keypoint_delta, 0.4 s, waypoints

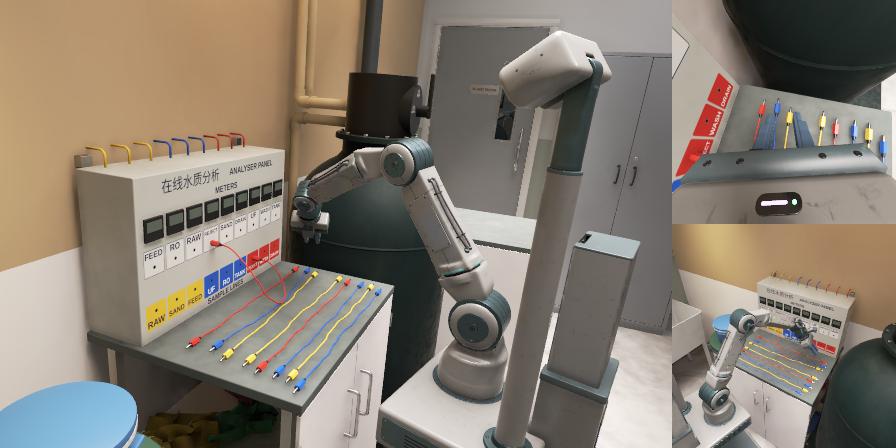R -45 461 1404, 7 77 63, 99 -1 -10, 25. Base. Camera 605, 2 28 96, 100 -7 0

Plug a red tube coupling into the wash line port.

R420617563544499502539498478 B500500500
